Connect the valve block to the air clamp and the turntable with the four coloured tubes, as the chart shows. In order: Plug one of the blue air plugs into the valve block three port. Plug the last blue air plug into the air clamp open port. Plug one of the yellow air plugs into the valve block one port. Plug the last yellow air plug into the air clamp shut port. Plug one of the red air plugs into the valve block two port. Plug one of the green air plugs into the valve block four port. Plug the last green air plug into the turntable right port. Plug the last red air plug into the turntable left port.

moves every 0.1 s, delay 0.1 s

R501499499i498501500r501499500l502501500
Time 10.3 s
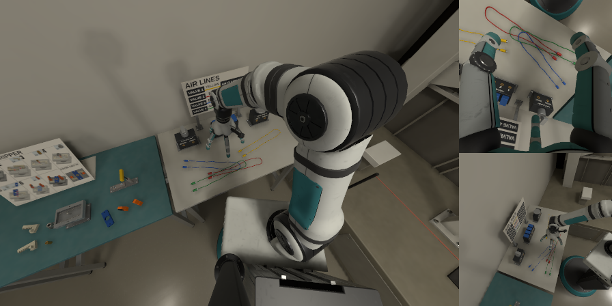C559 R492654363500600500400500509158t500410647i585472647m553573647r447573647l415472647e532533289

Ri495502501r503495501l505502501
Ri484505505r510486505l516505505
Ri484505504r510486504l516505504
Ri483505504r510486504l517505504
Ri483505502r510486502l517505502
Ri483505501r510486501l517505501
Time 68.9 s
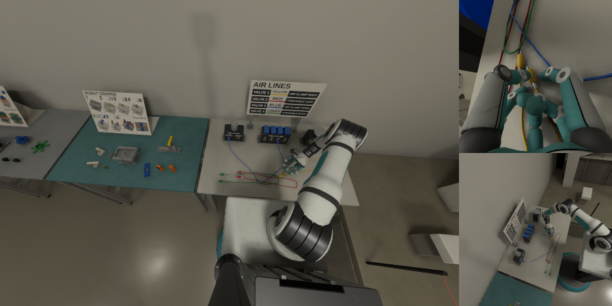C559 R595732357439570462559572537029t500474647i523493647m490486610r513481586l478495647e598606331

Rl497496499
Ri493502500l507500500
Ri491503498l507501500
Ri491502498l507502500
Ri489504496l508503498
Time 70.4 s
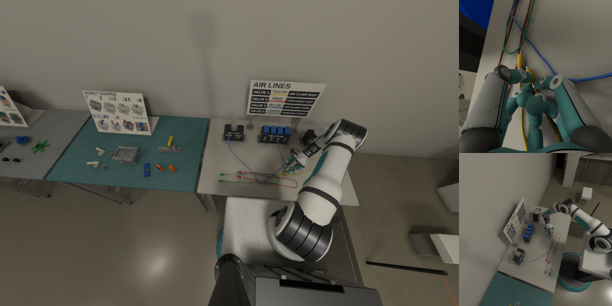C559 R595732357439570462559572538027t500477644i509498644m490486610r513481586l489497645e598606331

Ri487503492l514504491
hold
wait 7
R499492499
R498483499500501500500
R494476499501508502500
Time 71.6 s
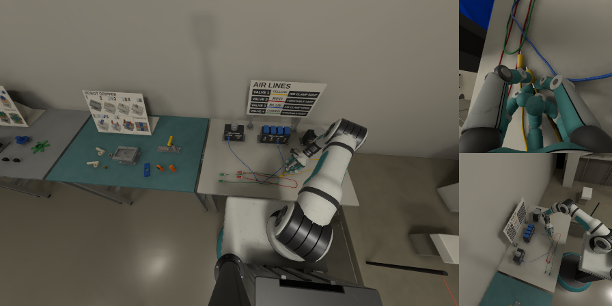C559 R595731357439570462559572537027t500477644i509500644m490486610r513481586l489498645e598605331

R488476498501516504500
R482480499500521506500
R478487499498523508500
R477492499497524508500
R478494499497524508500
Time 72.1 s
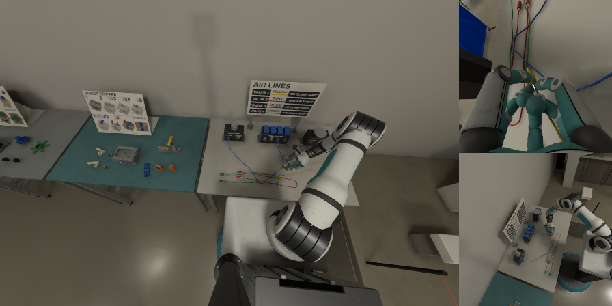C559 R587720358426564481561577520027t500477644i509501644m490486610r513481586l489499645e600594327

R479495499496524508500
R480496499495523508500
R480496498494523508500
R480497498493523508500
R481497499492523507500
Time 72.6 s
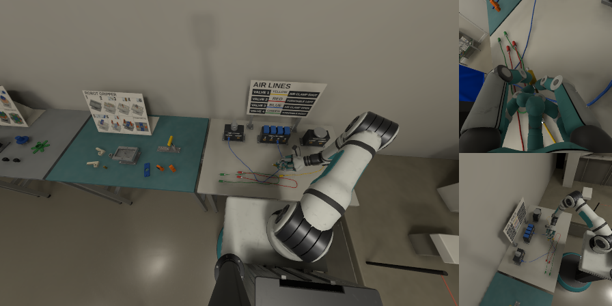C559 R576718358416552512551585487027t500477644i509501644m490486610r513481586l489499645e603590323

R481497499491523507500
R480496499490523507500
R479497500489522506500
R478497501489521505500
R477496503488521504500
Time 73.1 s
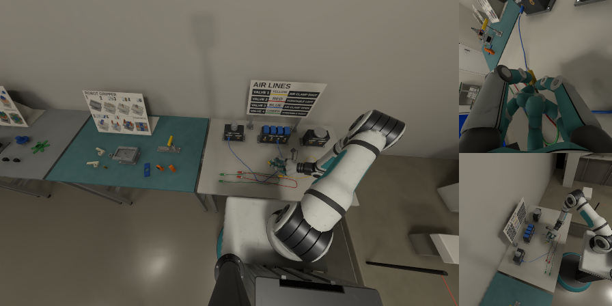C559 R565716360420546539527585454027t500477644i509501644m490486610r513481586l489499645e603587322

R475495506487521503500
R475496509487521502500
R480497517488522500500
R488498524489523498500
R499500527491524497500
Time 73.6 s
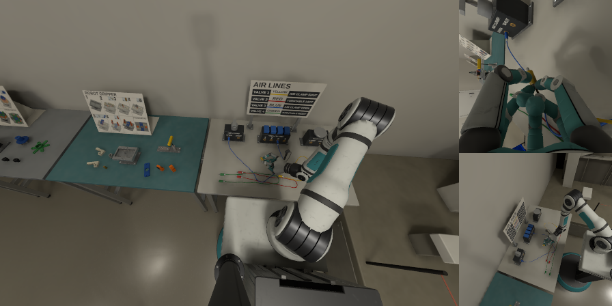C559 R554715366437554556499571430027t500477644i509501644m490486610r513481586l489499645e591579327

R509501528493524497500
R515502531495524497500
R516504534496524498500
R513506536499518498500
R509507535501512498500
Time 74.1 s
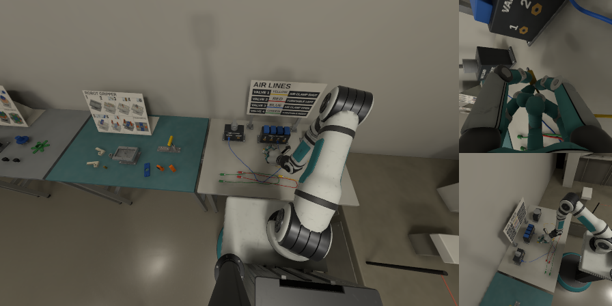C559 R559717382468565569469562428027t500477644i509501644m490486610r513481586l489499645e577575332

R506507529502506498500
R503505521503501499500
R502503510
R501500503
hold
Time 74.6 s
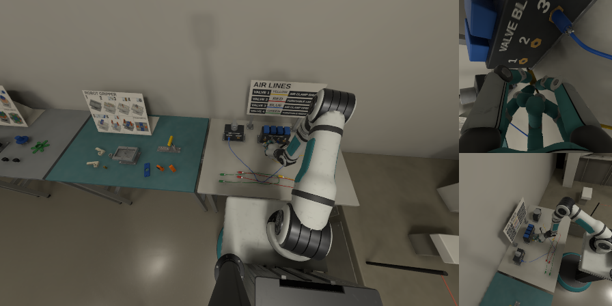C559 R562720396476563574464564433027t500477644i509501644m490486610r513481586l489499645e573580336

hold
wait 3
R501499498
hold
R501499499
hold
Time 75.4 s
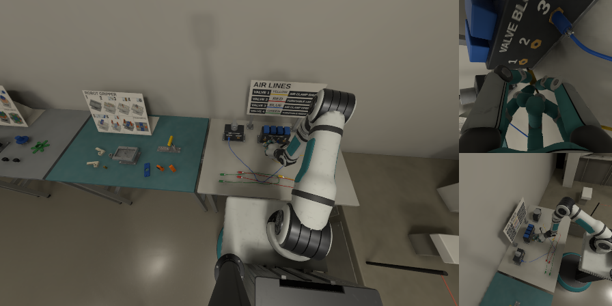C559 R562720396476563574464565433027t500477644i509501644m490486610r513481586l489499645e573580336

hold
R501499504501499500500
R502498508502498499500
R502499508
R500500506501499500500
R498501504
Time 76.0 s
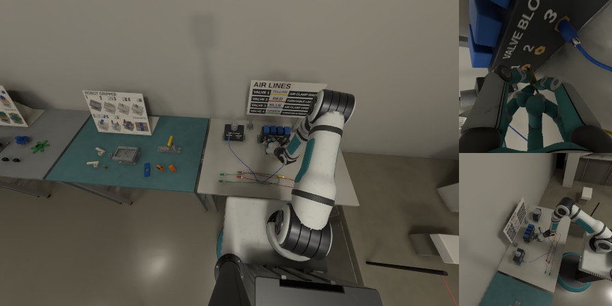C559 R563720399475562574466566433027t500477644i509501644m490486610r513481586l489499645e573580336

R497502503
R496502503
R497502503
R500500503502501500500
R502498504504502500500
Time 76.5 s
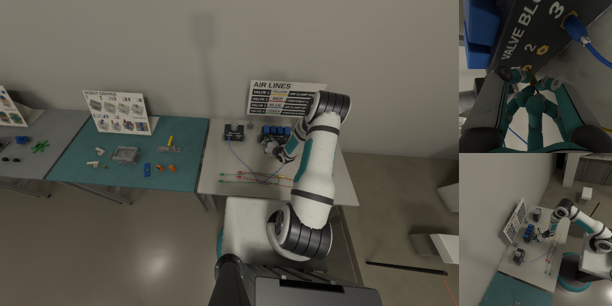C559 R561722401475562575466566434027t500477644i509502644m490486610r513481586l489500644e572582338

R502498504508504500500
R502498505511505500500
R502498506510505499500
R503497507507504499500
R503496509
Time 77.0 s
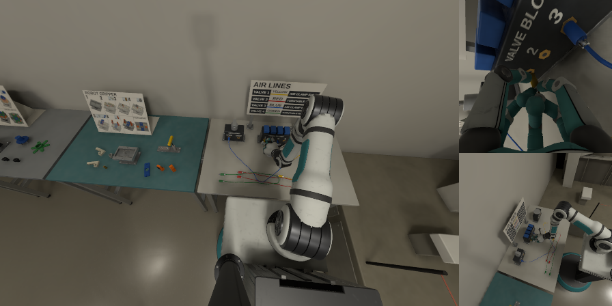C559 R562721403481551584462575445027t500477644i510505643m490486610r513481586l490505643e571587340

R502496510
R502495511
R503496511
R503496510
hold
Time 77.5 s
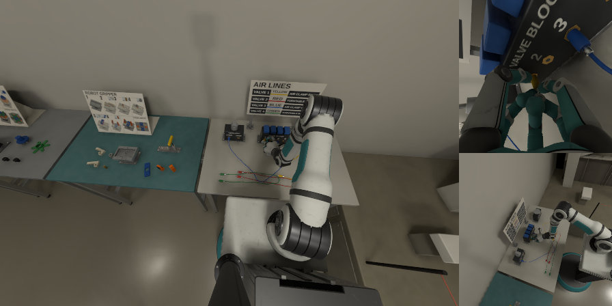C559 R562720405481550584462575447027t500477644i510508642m490486610r513481586l489507642e571588341

hold
R500501502
R499504498
R498504494
R499503493
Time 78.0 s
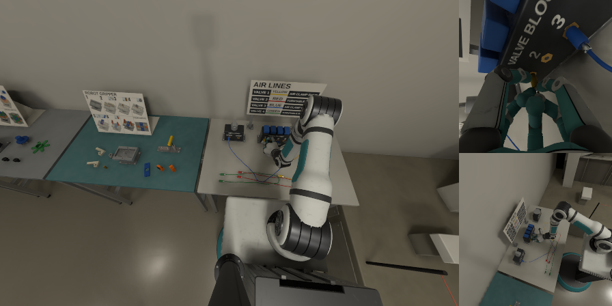C559 R562721404482550585462576447027t500477644i509503643m490486610r513481586l489503644e571588341

R500502494
R500500496
Rl514502491
hold
Ri505498500l495498500
Ri507498500l493498500
hold
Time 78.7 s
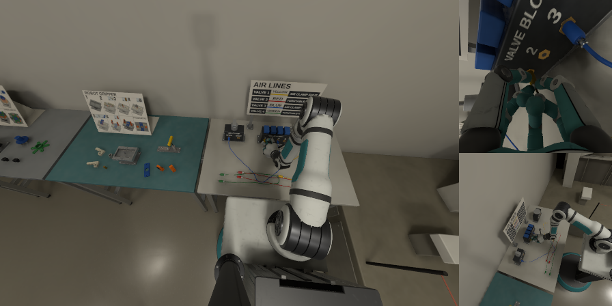C559 R562721402482550585462576447027t500477644i510499644m490486610r513481586l489499644e571589340

Ri507498500l493498500
Ri507496500l492496501
Ri508495502l493496502
Rl496497502
Ri503498502
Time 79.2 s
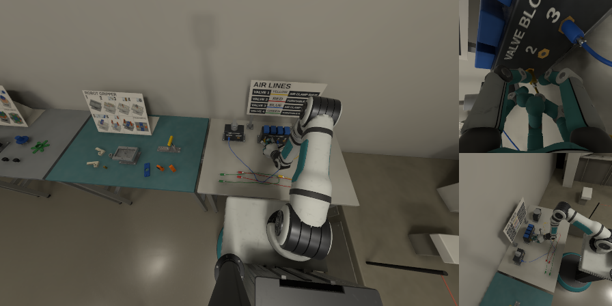C559 R562721402482550585462576447027t500477644i519495644m490486610r513481586l479495645e571589340

hold
hold
R503493492500501500500
R506486484499501500500t500499501
R512481474498498500500t500498502
R517480466498493499500t500497502
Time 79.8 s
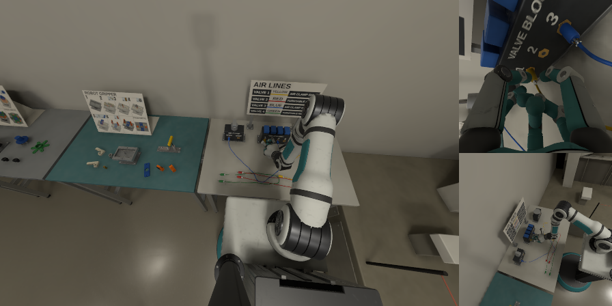C559 R562720400483550585461576448027t500477644i523493646m490486610r513481586l477493646e572586339

R524484461500486498500
R528489458502479496500
R529495459503474494500
R527498463505471492500
R525501466506469491500
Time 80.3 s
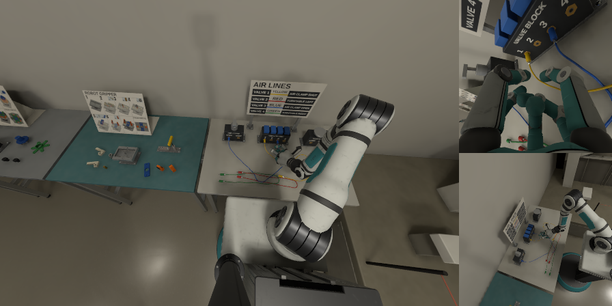C559 R574712379463551577483578440029t500474647i523493646m490486610r513481586l477493646e593578325

R524503467506466488500
R523505468506465486500
R522507470506465485500
R521509471505465485500
R520509472503466486500
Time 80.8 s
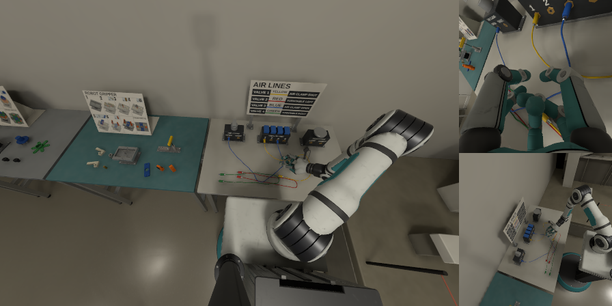C559 R585714361435556551535582455029t500474647i523493646m490486610r513481586l477493646e608580313

R519510472502470488500
R518510473501475490500
R517509475499483493500
R514508479
R509506485499499499500
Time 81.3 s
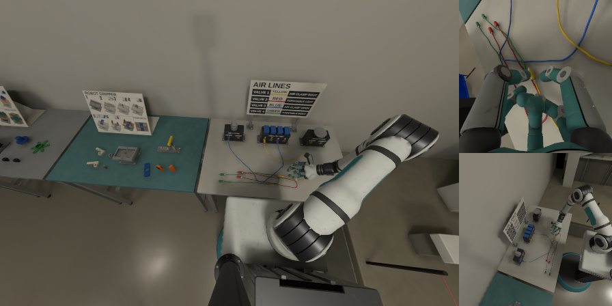C559 R595719346430568519566573483029t500474647i523493646m490486610r513481586l477493646e611582310

R503502493499501500500
R500500498
hold
hold
hold
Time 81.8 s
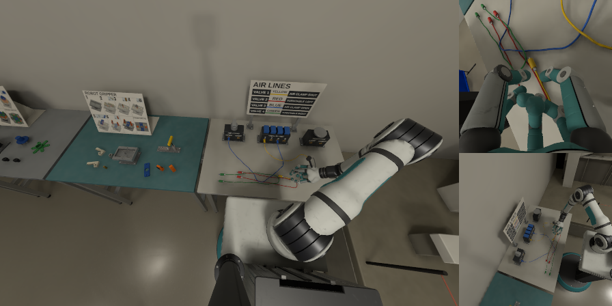C559 R598721342430569518567572482029t500474647i523493646m490486610r513481586l477493646e613583309

hold
hold
R498499499
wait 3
R492502500
R485506502
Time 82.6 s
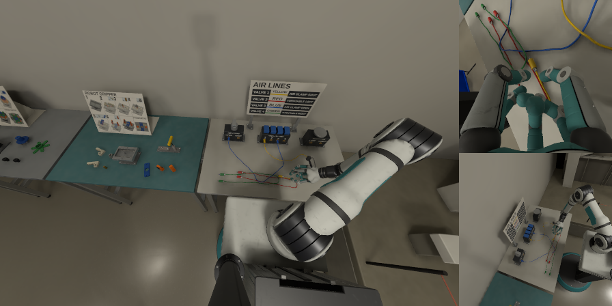C559 R597721342430569518567572482029t500474647i523493646m490486610r513481586l477493646e612583309

R479509504500501499500
R476511504500502499500
R477512504
R480513504
R488513503
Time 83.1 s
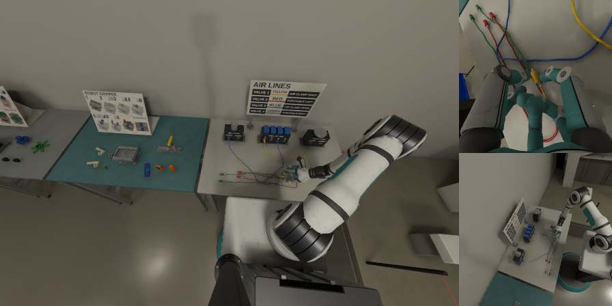C559 R587727345431570519567572481029t500474647i523493646m490486610r513481586l477493646e610585314

R494511503
R500506504
R501502506
R502500508
R502500508
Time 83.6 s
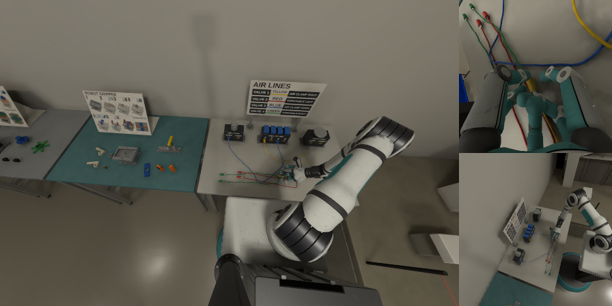C559 R584732347431570519567572481029t500474647i523493646m490486610r513481586l477493646e609590317

R502500509
R502500510
R503500510l500500501
R503501508
R502500503
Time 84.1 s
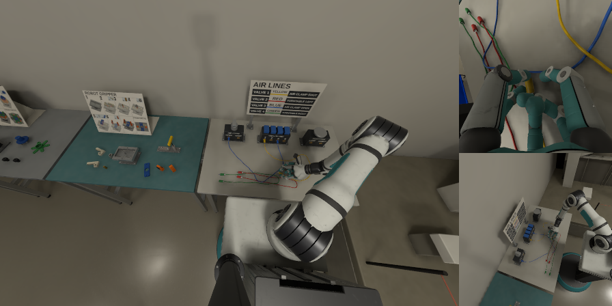C559 R586732353431570519567572481029t500474647i523493646m490486610r513481586l476492647e608591319

R502499498
R503498494l501500499
R505498492
R504498494
hold
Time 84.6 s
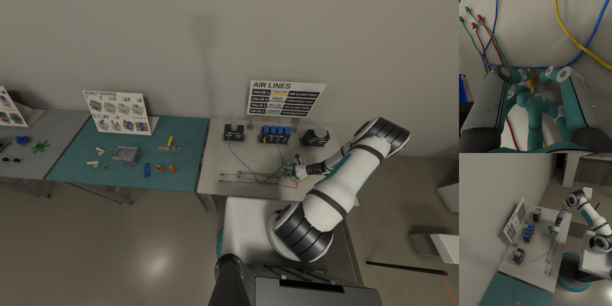C559 R588732352431570520567572481029t500474647i523493646m490486610r513481586l477493646e609591318

R499499499
hold
hold
R500499497500508500500
R501499494500516500500
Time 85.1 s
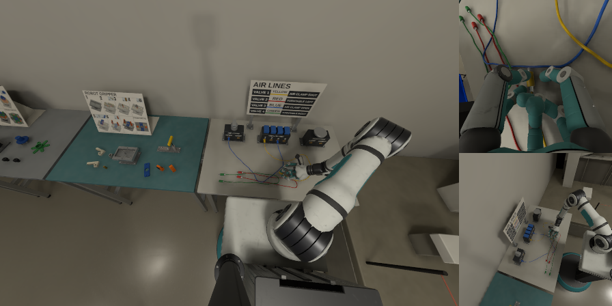C559 R588732351431570520567572480029t500474647i523493646m490486610r513481586l477493646e609591318

R501500493501519500500
R501500494501518500500
R500500496500512500500
R499501497500506499500
R497501498500503500500
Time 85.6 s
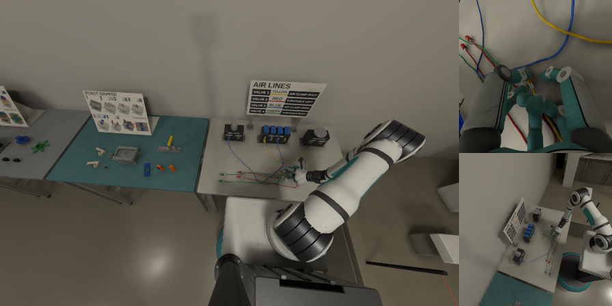C559 R589732350440569539558572463029t500474647i523493646m490486610r513481586l477493646e612589313

R496501497500501500500
hold
Ri500501501l498501501
hold
Ri500502501l496502501
Ri500503501l496503501
R498498498
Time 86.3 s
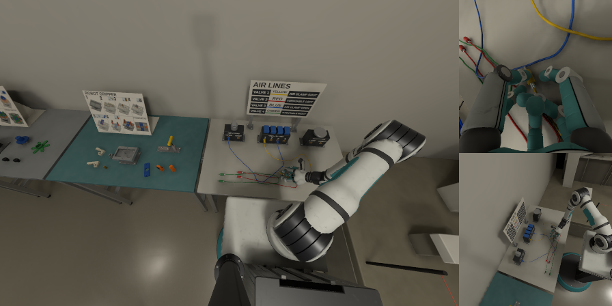C559 R589733349440569540558572462029t500474647i523492647m490486610r513481586l477492647e612589313

R498496498i501504500l497503501
R498498498
R498501499i500498499l503498499
R499501499i500496499
Ri500495499l505497499
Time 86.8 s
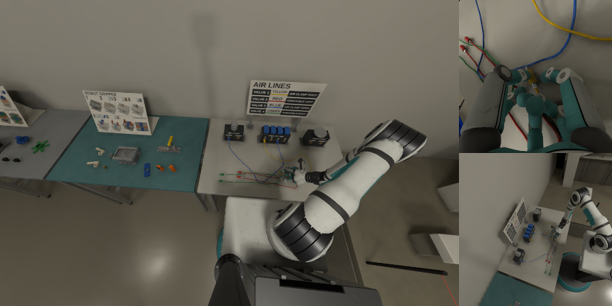C559 R588732349440570540558572462029t500474647i523494647m490486610r513481586l474494647e612588313

Ri500498499l502499499
Ri500501500
Rl499501500
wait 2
Ri493502500l507502500
Ri492503499l508503499
Ri491503498l509503498
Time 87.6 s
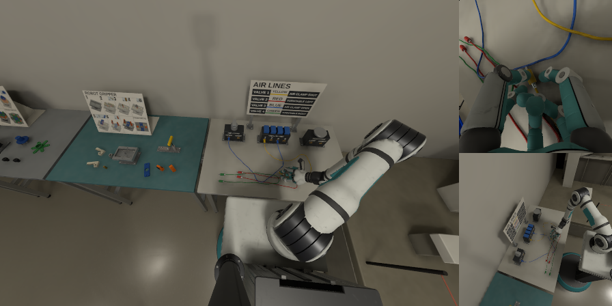C559 R588732349440570540558572462029t500474647i520493647m490486610r513481586l480493647e612588313

Ri490504497l510504497
Ri490504496l510504496
Ri490504496l510504496
Rt500501499i490504495l510505495
Rt500502499i489504494l511505494
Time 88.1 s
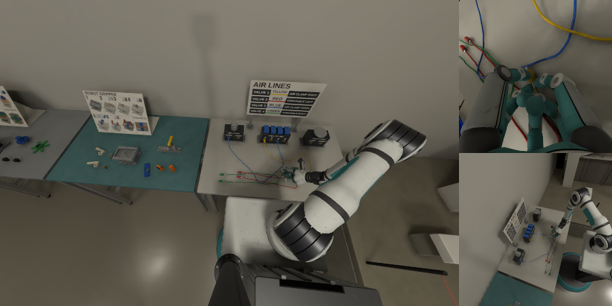C559 R588732349440569540558572462029t500474646i511497645m490486610r513481586l490497645e612588313

Rt500503498
hold
hold
Ri487504492l514504491
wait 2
Rl513504491
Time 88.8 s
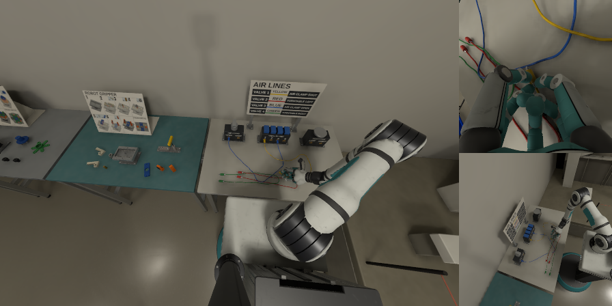C559 R588732349440569540558572462027t500477645i511497645m490486610r513481586l491498645e612588313

hold
hold
hold
hold
hold
R499492499500500499500
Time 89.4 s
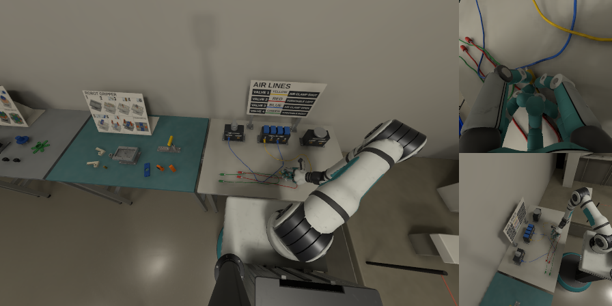C559 R588732349440569540558572462027t500477645i511497645m490486610r513481586l491498644e612588313

R497483500500499498500
R488476503496498497500
R476473505490498495500
R464477509484498492500
R455484511481499489500
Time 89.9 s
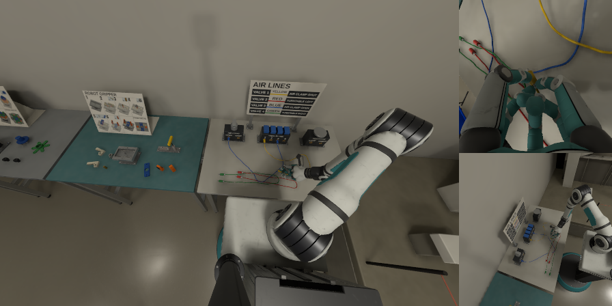C559 R584725350442573536561568460027t500477645i510500644m490486610r513481586l491500644e604577315

R451489512482500486500
R451491512485502483500
R456492510489505483500
R461494508493506484500
R466496507496507486500
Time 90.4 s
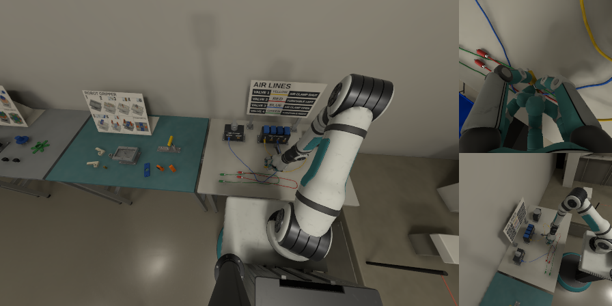C559 R560718356466594510574532441027t500477645i510500645m490486610r513481586l491501644e572561325

R468496507500508487500
R470496505503508489500
R472496506504508490500
R478498505504507492500
R485498504504505495500
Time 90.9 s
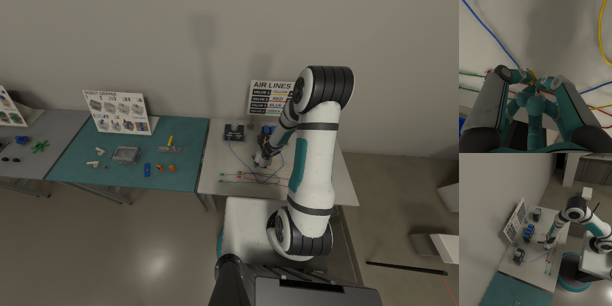C559 R543716360491599512570515430027t500477645i510500645m490486610r513481586l490501644e548556325

R492498502
R497498500502501499500
hold
hold
hold
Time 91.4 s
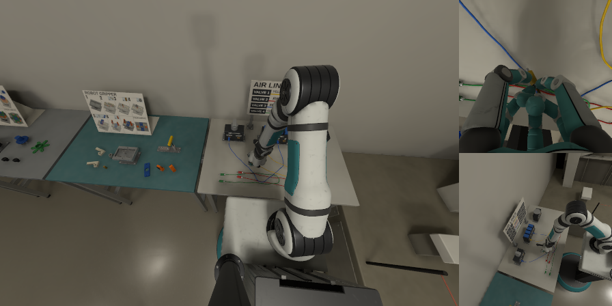C559 R538716361497599516567514427027t500477645i511500645m490486610r513481586l490501644e542556325

hold
hold
R502500499
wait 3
R497499503501499501500
R492499507502498501500
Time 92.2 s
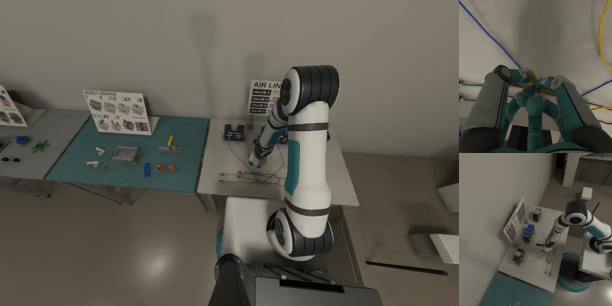C559 R538716362497599516567514427027t500477645i511500645m490486610r513481586l490501644e543556325

R492500507502499500500
hold
hold
R501499499
hold
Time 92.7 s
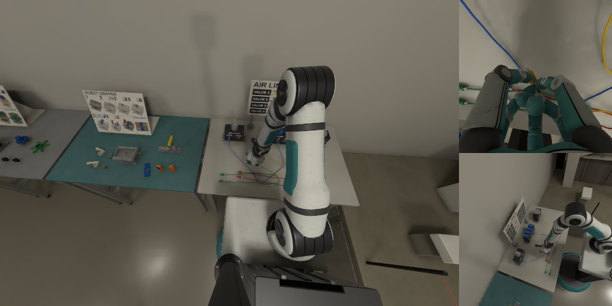C559 R536716364497598517568515428027t500477645i511500645m490486610r513481586l490501644e541556325

hold
hold
R496499503501499500500
R492499507502499500500
R492499507502500499500
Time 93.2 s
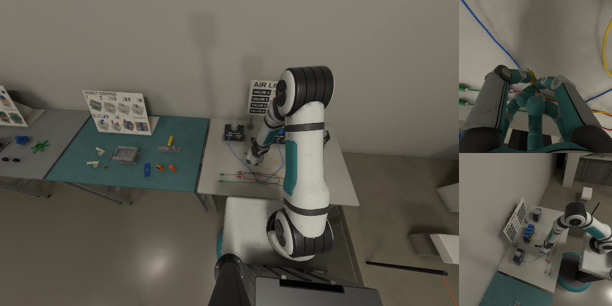C559 R534716366496598518569516429027t500477645i511500645m490486610r513481586l490501644e540557325

R494499506502501498500
R494499506503502498500
R494499506503503498500
R494499506503503499500
R494499505503502499500
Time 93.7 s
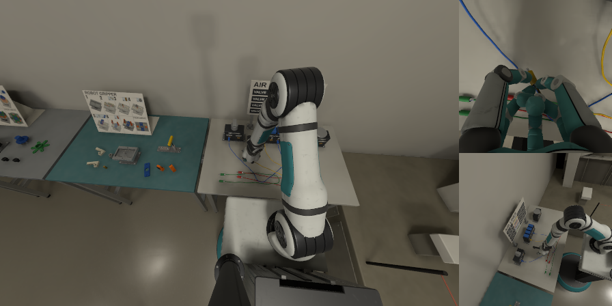C559 R530716370501598522567516427027t500477645i511500645m490486610r513481586l490501644e536558326

R493499506504503498500
R487499511508510495500
R483499516512516493500
R482500516514518495500
R485500514516517498500
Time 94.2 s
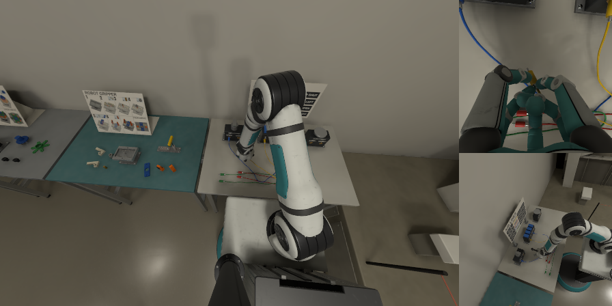C559 R524716377513593534555522419027t500477645i511500645m490486610r513481586l490501644e527560325

R487500514518516501500
R487500515520516505500
R487501516520515509500
R488501517520514512500
R491503520518512512500
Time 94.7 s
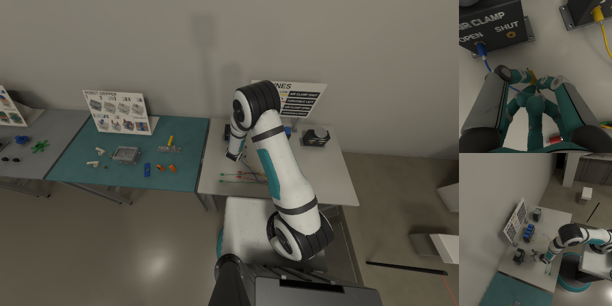C559 R517716385520580556530549418027t500477645i511500645m490486610r513481586l490501644e516567327

R495505523515510511500
R499506524510507508500
R501506522506504504500
R502504515503502502500
hold
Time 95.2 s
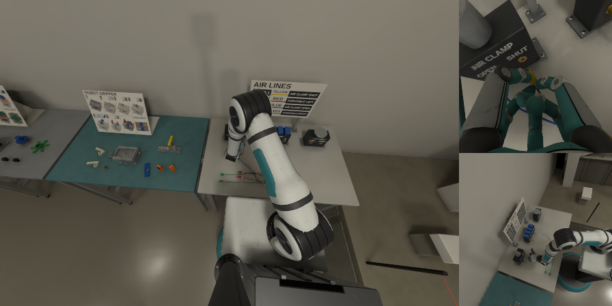C559 R514719399519568570507571430027t500477645i511500645m490486610r513481586l490501644e514577331

hold
hold
hold
R500498505500501500500
R500498510501502500500
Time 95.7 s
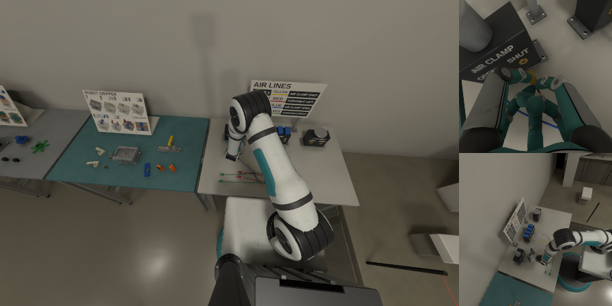C559 R515719400519568571506571430027t500477645i511500645m490486610r513481586l490501644e514578332

R500499509501502500500
R501500506500501500500
R501501504
R501503503
R500504502
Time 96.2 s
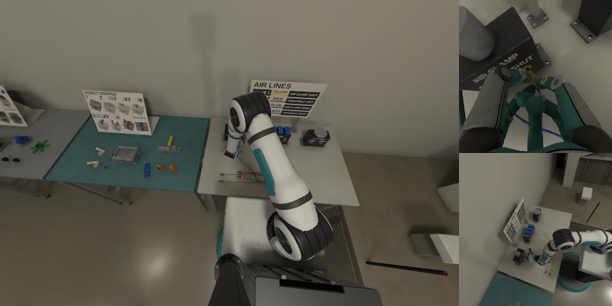C559 R514720405520568570505571430027t500477645i511500645m490486610r513481586l490501644e514579333

R500504502
R501501503502500500500
R501497504505499500500
R502496504509498499500
R502497504512498499500
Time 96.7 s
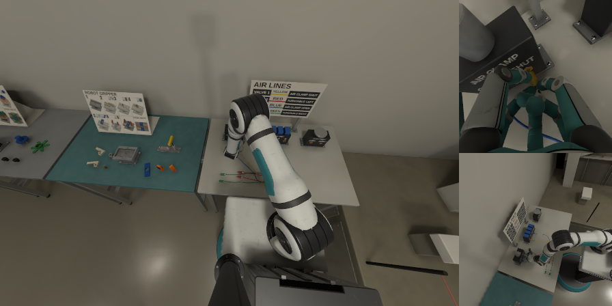C559 R514721406520566572505573432027t500477645i510503644m490486610r513481586l490502644e514582334

R501498505510498499500
R500497507507499499500
R500496509
R500496510
R500495510
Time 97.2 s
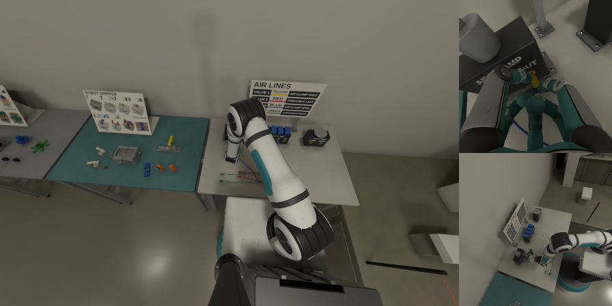C559 R515720408520556581509581442027t500477645i511507643m490486610r513481586l491506642e512587336

R500496510
R500496510
hold
Ri486492495
Rl512495494
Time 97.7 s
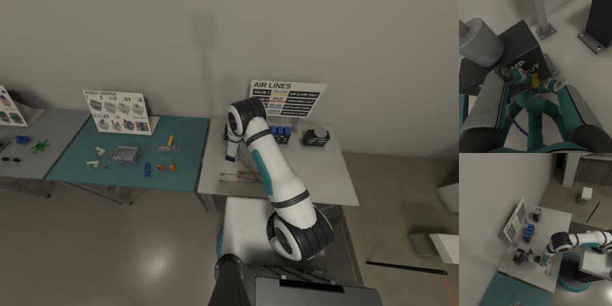C559 R514719410520556581508581442027t500477645i511508643m490486610r513481586l491506642e513586336

hold
R501498506
R501498505
R501501501
R501504497
R501504494
R501502493
hold
